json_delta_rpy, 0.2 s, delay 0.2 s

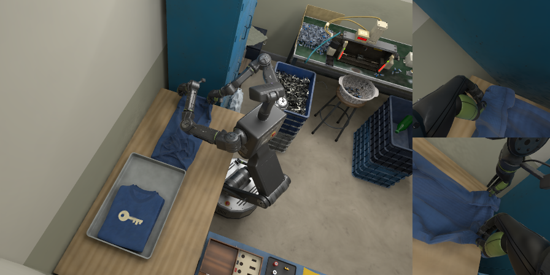R 442 -41 897, -1 -1 -100, 93 37 -2, 0, tips 17 45 122, 22 61 126, 4 57 125, -13 52 121, -28 54 109. L 630 57 899, 0 0 -100, -100 7 0, 0, tips 16 -44 122, 19 -59 126, 4 -58 126, -13 -52 121, -28 -54 109. Base. Camera -375 1000 2490, 33 -42 -84, -69 -72 9

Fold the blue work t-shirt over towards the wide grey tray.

{"right": {"position": {"x": -6.0, "y": 13.8, "z": 18.7}, "rotation": {"roll": -0.1, "pitch": 0.1, "yaw": 0.3}}, "left": {"position": {"x": -6.8, "y": 13.7, "z": 18.2}, "rotation": {"roll": 0.0, "pitch": -0.1, "yaw": -1.0}}}
